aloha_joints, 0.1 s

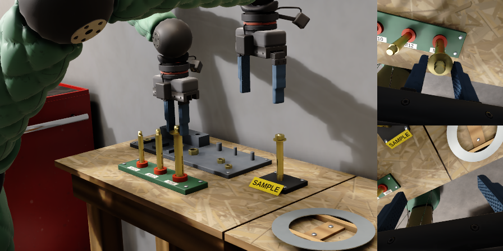R joints -12 127 27 111 127 -86 33, 620 -418 250, 0 0 -100, 0 -100 0, 110. L joints 128 13 -106 111 123 -72 103, 553 -162 129, 0 0 -100, 25 -97 0, 37. Torso joints 510. Camera -20 -1440 506, 41 87 -26, 90 -44 -5
[2.237, 0.219, -1.845, 1.943, 2.152, -1.263, 1.797, 0.33, -0.218, 2.221, 0.475, 1.943, 2.224, -1.504, 0.581, 1.00, 0.510]

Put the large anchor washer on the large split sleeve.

[2.237, 0.219, -1.846, 1.943, 2.153, -1.263, 1.797, 0.45, -0.218, 2.221, 0.475, 1.943, 2.224, -1.504, 0.580, 1.00, 0.510]
